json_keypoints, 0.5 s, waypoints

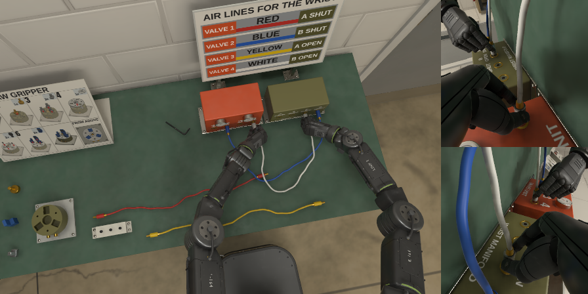R 701 -253 58, 84 0 -54, 0 100 0, 1, tips 14 31 104, 13 51 106, 6 38 52, -8 36 46, -18 35 43. L 701 -52 57, 84 -1 -55, 1 100 0, 1, tips 16 -30 104, 13 -51 106, 6 -38 53, -8 -37 47, -18 -35 43. Base. Camera 370 141 1263, 23 -4 -97, -19 -98 0
{"right": {"points": [599.8, -252.4, 123.4, 700.5, -263.3, 58.1, 700.6, -242.1, 58.1], "thumb": [13.8, 30.6, 103.6], "index": [13.1, 51.2, 105.7], "middle": [5.7, 37.6, 52.3], "ring": [-8.1, 36.4, 46.5], "little": [-18.4, 35.1, 42.8]}, "left": {"points": [600.8, -50.3, 122.5, 701.5, -41.1, 57.1, 701.2, -62.5, 57.1], "thumb": [16.2, -30.4, 104.1], "index": [13.0, -50.9, 106.0], "middle": [5.7, -38.0, 52.5], "ring": [-8.2, -36.5, 46.9], "little": [-18.4, -34.8, 42.6]}, "base": [0.0, 0.0, 0.000]}

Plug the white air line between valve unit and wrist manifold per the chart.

{"right": {"points": [614.2, -252.6, 123.7, 714.8, -263.5, 58.4, 715.0, -243.5, 58.4], "thumb": [15.7, 56.7, 90.6], "index": [18.9, 22.4, 90.7], "middle": [5.6, 37.5, 53.0], "ring": [-8.2, 36.5, 46.2], "little": [-18.1, 35.1, 42.8]}, "left": {"points": [614.9, -48.4, 124.7, 715.6, -39.4, 59.2, 715.3, -59.4, 59.1], "thumb": [16.6, -57.2, 90.9], "index": [19.0, -20.8, 89.9], "middle": [5.7, -37.5, 53.0], "ring": [-8.2, -36.7, 46.8], "little": [-17.9, -34.0, 43.2]}, "base": [-0.2, 0.0, 0.000]}
